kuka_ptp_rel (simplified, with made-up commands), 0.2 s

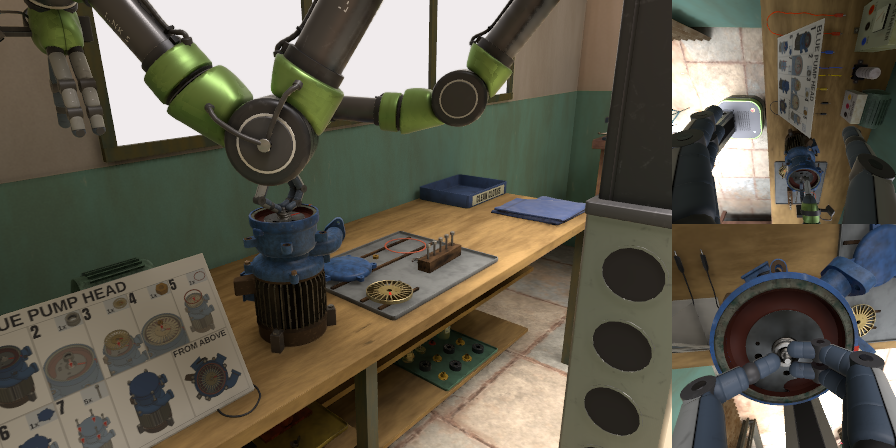R joints -29 29 66 33 -79 116, 571 108 294, 0 -6 -100, 3 -100 6, 7, tips 0 -12 129, 12 12 131, -12 12 131. L joints 42 25 117 30 -110 152, 474 510 538, 0 0 -100, 100 -7 0, 126, tips 0 75 145, 12 -74 147, -12 -74 147. Torso joints 824. Base. Camera -261 699 592, 71 -64 -31, -68 -73 -4

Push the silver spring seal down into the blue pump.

R: PTP_REL {A1 0.28, A2 -0.32, A3 -0.36, A4 0.80, A5 0.87, A6 -0.86}
R: GRIP(10.1)
R: SET_thumb({thumb_x 0.0, thumb_y -1.1, thumb_z 0.4})
L: PTP_REL {A1 -0.02, A2 0.02, A3 -0.08, A4 -0.02, A5 0.04, A6 -0.02}
